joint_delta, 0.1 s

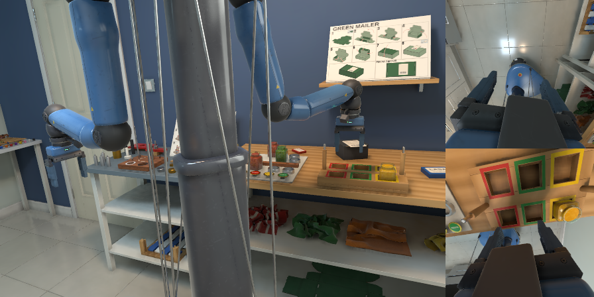R joints 88 8 93 0 -102 -44, 92 -624 946, 0 0 -100, -70 -71 0, 74. L joints 31 -7 111 0 -104 0, 345 375 945, 0 0 -100, 52 -86 0, 94. Torso joints 830. Base. Camera -803 215 1284, 91 -33 -26, -36 -93 -7

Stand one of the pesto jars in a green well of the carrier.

R435450567500483560500 L501500499501500500500 B500500500
